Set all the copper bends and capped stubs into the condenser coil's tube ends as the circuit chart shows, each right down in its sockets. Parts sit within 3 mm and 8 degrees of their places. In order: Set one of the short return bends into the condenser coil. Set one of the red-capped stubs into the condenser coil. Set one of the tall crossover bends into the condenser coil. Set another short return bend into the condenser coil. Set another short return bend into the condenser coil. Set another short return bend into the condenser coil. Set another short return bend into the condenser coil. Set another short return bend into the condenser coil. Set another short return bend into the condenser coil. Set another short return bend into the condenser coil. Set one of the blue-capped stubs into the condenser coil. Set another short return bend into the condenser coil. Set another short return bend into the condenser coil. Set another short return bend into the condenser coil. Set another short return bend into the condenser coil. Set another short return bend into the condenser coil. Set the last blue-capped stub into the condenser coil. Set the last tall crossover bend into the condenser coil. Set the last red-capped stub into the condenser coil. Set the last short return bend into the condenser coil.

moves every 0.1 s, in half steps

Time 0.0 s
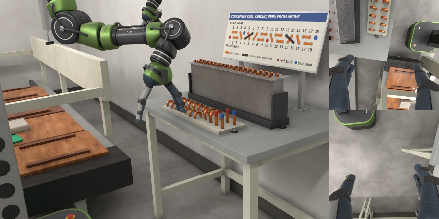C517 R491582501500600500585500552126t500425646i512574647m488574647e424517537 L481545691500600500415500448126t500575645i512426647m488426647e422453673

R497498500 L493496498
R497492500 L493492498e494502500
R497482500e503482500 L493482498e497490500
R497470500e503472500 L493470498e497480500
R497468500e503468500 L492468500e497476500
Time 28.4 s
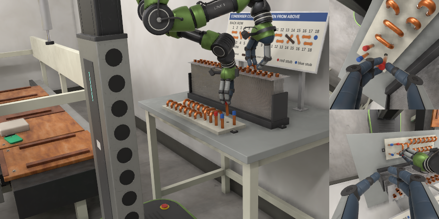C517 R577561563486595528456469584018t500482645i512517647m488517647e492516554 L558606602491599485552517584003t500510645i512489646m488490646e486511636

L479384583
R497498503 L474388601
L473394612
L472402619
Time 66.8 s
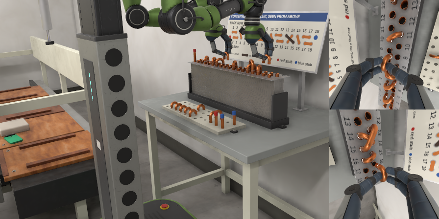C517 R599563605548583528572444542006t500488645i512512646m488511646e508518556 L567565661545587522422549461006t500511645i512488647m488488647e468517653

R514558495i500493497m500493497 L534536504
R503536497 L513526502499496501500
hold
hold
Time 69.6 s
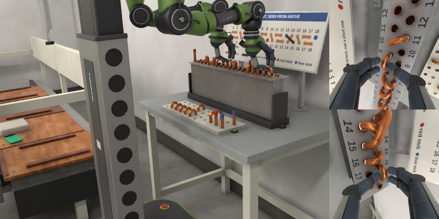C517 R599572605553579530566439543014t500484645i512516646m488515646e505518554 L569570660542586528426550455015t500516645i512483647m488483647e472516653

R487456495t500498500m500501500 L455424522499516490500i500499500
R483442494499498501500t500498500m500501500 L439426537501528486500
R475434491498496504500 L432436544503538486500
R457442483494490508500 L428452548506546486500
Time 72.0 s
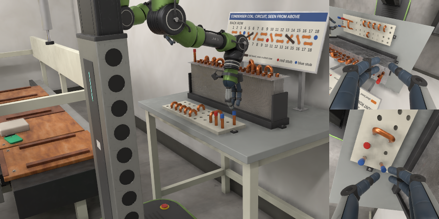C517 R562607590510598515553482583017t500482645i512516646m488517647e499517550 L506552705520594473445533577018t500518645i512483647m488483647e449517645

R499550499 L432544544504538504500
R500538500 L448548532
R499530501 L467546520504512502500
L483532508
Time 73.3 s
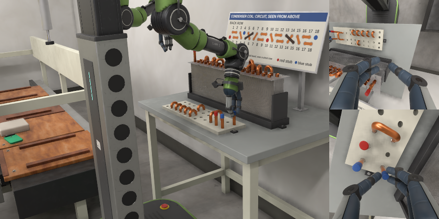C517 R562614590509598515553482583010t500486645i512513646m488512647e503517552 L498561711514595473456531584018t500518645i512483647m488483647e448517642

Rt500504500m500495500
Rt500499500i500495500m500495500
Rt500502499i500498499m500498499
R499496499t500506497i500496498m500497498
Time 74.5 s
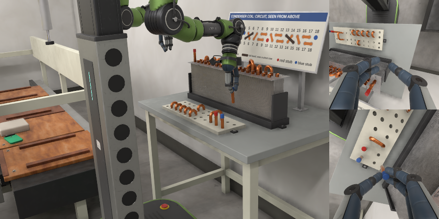C517 R562589597511597519541478588004t500489644i512510646m488509646e498517547 L498561711514595473456531584018t500518645i512483647m488483647e448517642

R487382583522464477500
R487388592522464477500
R487394600523464478500
R488400607522464480500
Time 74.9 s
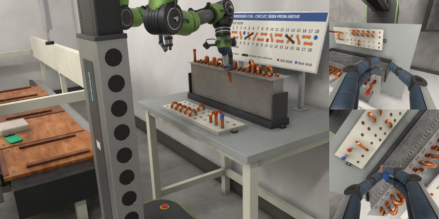C517 R560571612518593533521464591004t500489644i512510646m488509646e497516544 L498561711514595473456531584018t500518645i512483647m488483647e448517642

R487406613522464482500 L499500499
R487414616520464484500
R486420620519464485500
R487426624517464486500
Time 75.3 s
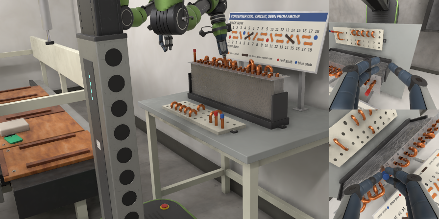C517 R559560628519588544502455589004t500489644i512510646m488509646e502517547 L498561711514595473456531584018t500518645i512483647m488483647e448517642

R487432630515464486500
R487438633512464489500
R485446637507466490500
R487452638503466492500
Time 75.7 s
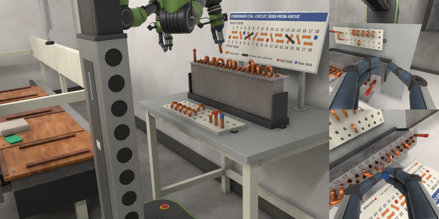C517 R557549651515583553480450584004t500489644i512510646m488509646e509517559 L498561711514595473456531584018t500518645i512483647m488483647e448517642

R486462641497466494500
R485472642490466495500
R485490645483466499500
R486510641476466501500
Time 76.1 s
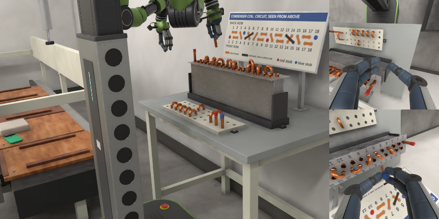C517 R556545671508585551466454582004t500489644i512510646m488509646e516514579 L498561711514595473456531584018t500518645i512483647m488483647e448517642

R487536627470468503500
R490556607467474506500
R493568575461482509500
R495568548459488511500
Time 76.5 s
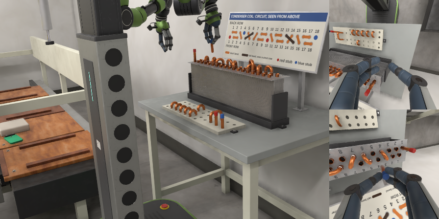C517 R555553689499593537455467583004t500489644i512510646m488509646e522505601 L498561711514595473456531584018t500518645i512483647m488483647e448517642

R498558524461494511500
R498546510466498510500
R499530501
hold
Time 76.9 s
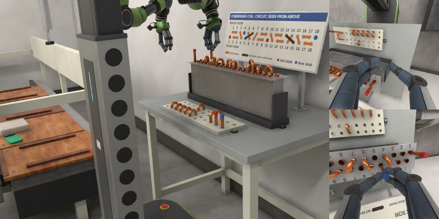C517 R554562692492598517454481587004t500489644i512510646m488509646e525494615 L498561711514595472456531584018t500518645i512483647m488483647e448517642

R499504496496500501500
hold
hold
hold
Rt500507498i500493497m500494498
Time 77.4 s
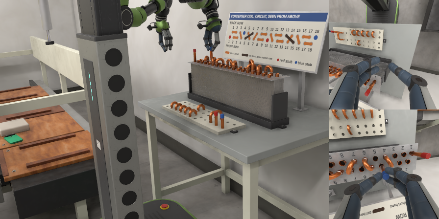C517 R554562692492598516454482587004t500489644i512510646m488509646e526493616 L498561711514595472456531584018t500518645i512483647m488483647e448517642

hold
hold
R500496494
hold
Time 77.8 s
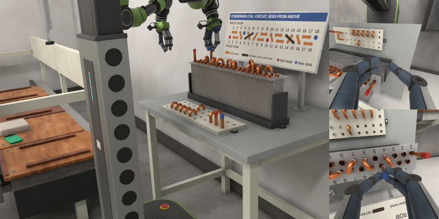C517 R554562692492598516454482587004t500489645i512510646m488509646e526493616 L498561711514595472456531584018t500518645i512483647m488483647e448517642

hold
hold
hold
R500502500494500500500
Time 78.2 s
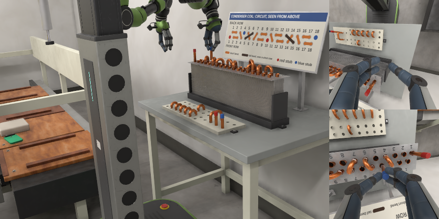C517 R554562692492598516454482587004t500489645i512510646m488509646e526493616 L498561711514595472456531584018t500518645i512483647m488483647e448517642

R499504501490500498500
R499504501490500498500
R500504500
R500506497497500500500
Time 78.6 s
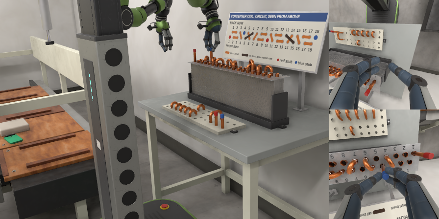C517 R554563692492599511454486588004t500489645i512510646m488509646e526490619 L498561711514595472456531584018t500518645i512483647m488483647e448517642

R500506497
R499510496
R499512496
R499512496
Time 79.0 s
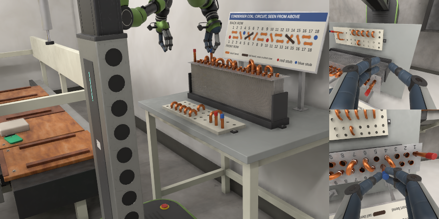C517 R554565692492599511454487588004t500489645i512510646m488509646e527489620 L498561711514595473456531584018t500518645i512483647m488483647e448517642

R499510499
R499506499
hold
R499502496
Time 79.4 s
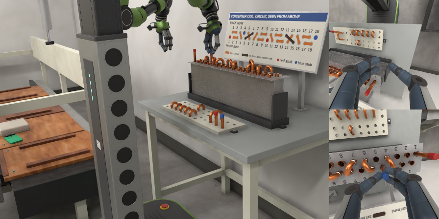C517 R554566692492599511454487588004t500489645i512510646m488509646e527489621 L498561711514595472456531584018t500518645i512483647m488483647e448517642

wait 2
Rt500504499i500496499m500497499
R500500497t500499500i500500501m500500501
Rt500498500i500502500m500502500
R499498496501500499500t500497500i500503500m500503500 L500496497
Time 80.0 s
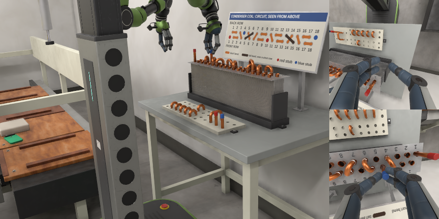C517 R554566692492599511454487588006t500487645i512511647m488510647e527489621 L498561711514595472456531584018t500518645i512483647m488483647e448517642

R499482496511500498500t500497499i500504499m500504499 L500482494
R498462489521500494500t500497500i500504500m500504500 L501466486
R490440469531500493500m500504500 L503456459499500499500
R479432443534500493500m500503500 L505458427497500497500
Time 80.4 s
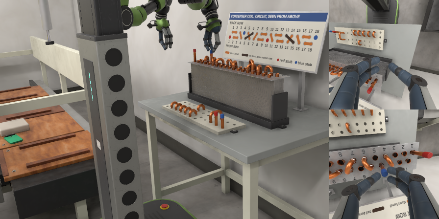C517 R554563692494598517454482587013t500484645i512515646m488514646e525496613 L498559711514595473456531584018t500518645i512483647m488483647e448516641

R466462411528498498500t500498500i500502500m500502500 L509488396493500496500
R456504388517498503500m500502500 L511522380490500495500
R453550379505498509500 L513560379489500494500
R455580384495498513500 L511586386489500494500
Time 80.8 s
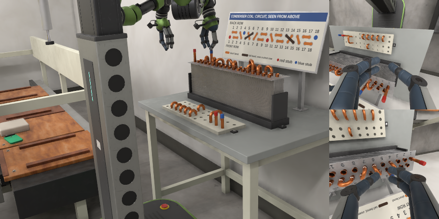C517 R548559678494595531453470583018t500482645i512517646m488517646e519509593 L500559693516594469456535583018t500518645i512483647m488483647e439514635

R457600392490498515500 L511604400489500494500
R461610400490498515500 L509616410489498494500
R462618404497500514500 L507624422489498494500
R464622408505500512500 L504632431490498493500
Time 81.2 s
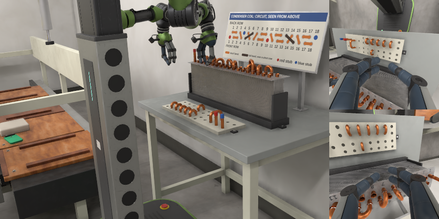C517 R542576662487596526455470584018t500482645i512517646m488517646e515514580 L501576679519591464457541580018t500518645i512483647m488483647e429511633

R466628414511500509500 L503636442490500493500
R469632422515500508500 L502640452490500493500
R474638431515500508500 L501642463490500493500
R478640444515500508500 L500640473492498494500
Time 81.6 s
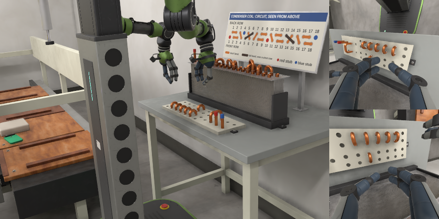C517 R537596650482593533456463582018t500482645i512517646m488517646e512517567 L502597670522588458458547578018t500518645i512483647m488483647e429512635

R484632460 L501630483493498496500
R488620476507500502500 L502614487
R492594491 L502590490
R494570500 L502566490
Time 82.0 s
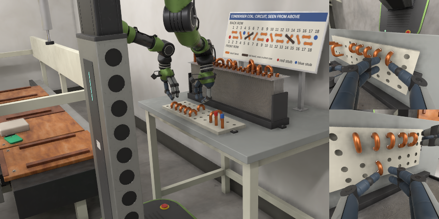C517 R535615645480591537457458580018t500482645i512517646m488517646e512517567 L502616668524586455459550576018t500518645i512483647m488483647e435514639

R496542501 L502538493
L500518494
hold
hold
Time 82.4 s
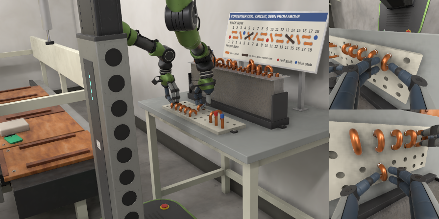C517 R534621646480591537457458580018t500482645i512517646m488517646e513516571 L503621667524586456459550576018t500518645i512483647m488483647e437515641

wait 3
L499500499
R499500501
L497500497
hold
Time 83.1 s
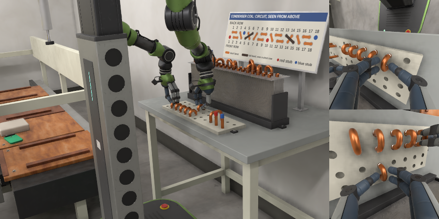C517 R534621646481591537457458580018t500482645i512517646m488517646e513516571 L503621667524586456459550576018t500518645i512483647m488483647e437515641

hold
hold
R499498499501500501500t500503500i500497500m500497500 Lt500496500i500505500m500506500
Ri500496500m500496500 L500498497t500495500i500506500
Rt500503500m500496500 Lt500495500i500506499m500506499
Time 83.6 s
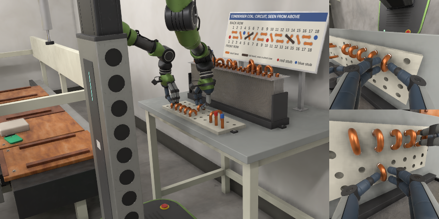C517 R534621646480591537457458580014t500484645i512515646m488515646e513516571 L503621667524586456459550576011t500515645i512486647m488487647e436515641

Rt500504500i500496500m500496500 Lt500495500i500506499m500507499
Ri500496500m500496500 Lt500499499i500501499m500502499
Rt500504500i500496500m500496500 Lt500496498i500503499m500504499
Rt500501500i500499500m500499500 Lt500492496i500506497m500506497
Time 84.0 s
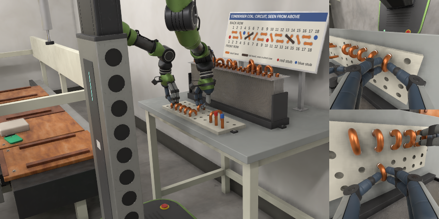C517 R534621646480590538457457580009t500486645i512512647m488512647e513516571 L503621667524586456459550576008t500514645i512488647m488489647e436515641

R500498497t500504498i500497498m500497498 L500496500t500490496i500508497m500508497
R500482497t500508496i500494497m500494497 L500480500
R500460497t500509496m500493497 L500460500
R501428499501508501500i500494498 L501430501500492500500
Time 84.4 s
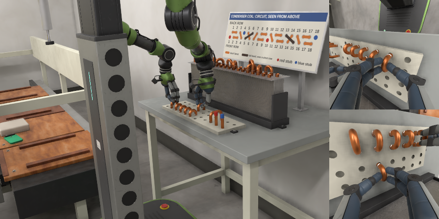C517 R534620646480590538457457580007t500487645i512511646m488512646e513516569 L503620667524586456459550576007t500513645i512489646m488489647e435514640

R500404497501520501500 L503406503500482500500
R503392497501532501500 L507394507500468500500
R504394496501544501500i500493497 L511396512499458499500
R509400495501550501500 L515402516499452499500
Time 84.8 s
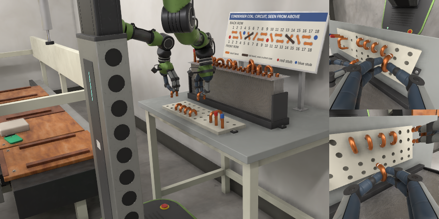C517 R535604646485590541468457584007t500488644i512512646m488512646e510517562 L504604668530587460449550570007t500513645i512489646m488489647e430512637

R513404496501552501500 L519408520497448497500
R519406496503554500500 L525412526497448497500
R523406495503554500500 L526414531497446497500
R527408494503554500500 L531418534499446499500
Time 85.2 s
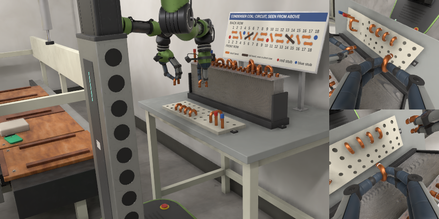C517 R537591646495590544490456589007t500488644i512511646m488512646e508518557 L507592672540586467434551555007t500513645i512489646m488489647e428511634

R531410495503554500500 L534420537499446499500
R536414494503554500500 L538424541499448499500
R541416494503554500500 L541428544497448497500
R547422495507552499500 L544432547497448497500
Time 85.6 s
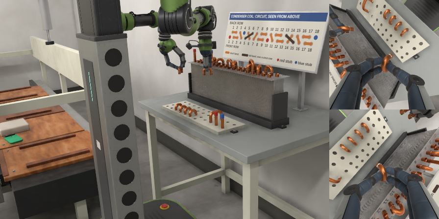C517 R543576645510589545519454587007t500488644i512511646m488512646e508518556 L514579679549585481421552531007t500513645i512489646m488489647e430512635

R553426495510552496500 L548436551499448499500
R558434492512550495500 L549442553499446499500
R563440491513550496500 L553446554500446497500
R568446491514550495500 L555450556500446497500
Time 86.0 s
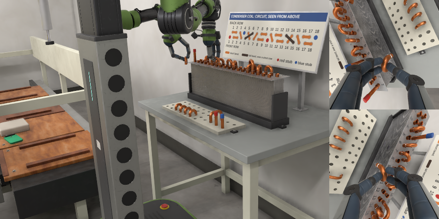C517 R551566644522587545538450578007t500488644i512511646m488512646e508518556 L520570686553585493416553510007t500513645i512489646m488489647e436514639

R573454490514552495500 L556456557500448497500
R580464489510552496500 L559462560500448497500
R584476490507554499500 L561468563500448497500
R588492492501554501500 L563478565500448497500
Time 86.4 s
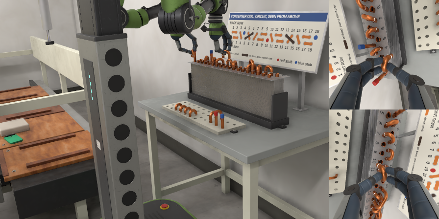C517 R565559642538583541559444559007t500488644i512511646m488512646e509518558 L531563696554584511418555483007t500513645i512489646m488489647e445516645

R587508493496552504500 L563488567500448497500
R578532493490544507500 L560510564501456499500
R567548492487534509500 L553530557501466499500
R546554493488522508500 L537542540501480499500
